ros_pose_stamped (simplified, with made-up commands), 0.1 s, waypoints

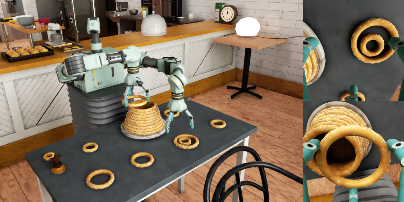R 418 -11 192, -1 -1 -100, -68 -73 1, 126, tips 0 -71 148, 61 35 148, -62 36 148. L 627 97 85, -1 0 -100, 78 62 -1, 134, tips 0 75 146, 65 -38 147, -64 -37 147. Base. Camera 1534 -763 759, -73 56 -40, 62 78 -3
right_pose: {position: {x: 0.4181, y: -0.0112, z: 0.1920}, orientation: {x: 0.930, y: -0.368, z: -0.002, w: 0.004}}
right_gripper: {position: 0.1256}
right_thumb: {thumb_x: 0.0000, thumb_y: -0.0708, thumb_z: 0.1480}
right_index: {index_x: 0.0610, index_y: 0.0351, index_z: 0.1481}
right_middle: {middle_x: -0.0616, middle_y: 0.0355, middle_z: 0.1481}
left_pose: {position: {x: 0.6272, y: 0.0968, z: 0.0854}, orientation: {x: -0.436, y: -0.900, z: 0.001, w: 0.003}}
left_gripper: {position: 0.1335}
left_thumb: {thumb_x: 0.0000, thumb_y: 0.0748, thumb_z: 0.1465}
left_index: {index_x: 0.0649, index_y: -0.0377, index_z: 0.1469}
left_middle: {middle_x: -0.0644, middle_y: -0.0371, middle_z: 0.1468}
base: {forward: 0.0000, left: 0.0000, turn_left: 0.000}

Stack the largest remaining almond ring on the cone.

right_pose: {position: {x: 0.4202, y: 0.0400, z: 0.1766}, orientation: {x: 0.931, y: -0.366, z: 0.001, w: 0.002}}
right_gripper: {position: 0.1113}
right_thumb: {thumb_x: 0.0000, thumb_y: -0.0541, thumb_z: 0.1498}
right_index: {index_x: 0.0380, index_y: 0.0219, index_z: 0.1502}
right_middle: {middle_x: -0.0390, middle_y: 0.0224, middle_z: 0.1503}
left_pose: {position: {x: 0.6404, y: 0.1023, z: 0.0597}, orientation: {x: -0.442, y: -0.897, z: -0.001, w: 0.000}}
left_gripper: {position: 0.1344}
left_thumb: {thumb_x: 0.0000, thumb_y: 0.0751, thumb_z: 0.1464}
left_index: {index_x: 0.0655, index_y: -0.0380, index_z: 0.1467}
left_middle: {middle_x: -0.0649, middle_y: -0.0375, middle_z: 0.1466}
base: {forward: 0.0003, left: -0.0007, turn_left: -0.001}
